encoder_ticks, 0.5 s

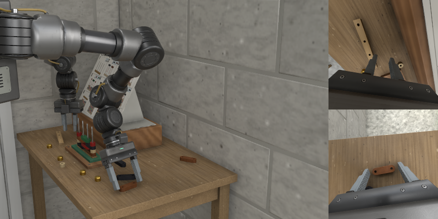R joints 85 24 -139 111 -71 -16 104, 360 -365 22, -13 -45 -88, -97 26 0, 79. L joints 84 6 -119 64 -61 7 -4, 592 122 56, 0 0 -100, 43 -90 0, 34. Torso joints 774. Camera -582 -1118 589, 81 53 -26, 54 -84 -1
3010,2320,464,3306,1242,1866,3230,79,3009,2120,699,2779,1354,2129,2008,34,774

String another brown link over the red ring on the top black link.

2996,2324,477,3296,1233,1859,3225,53,3008,2119,699,2778,1354,2129,2007,34,775
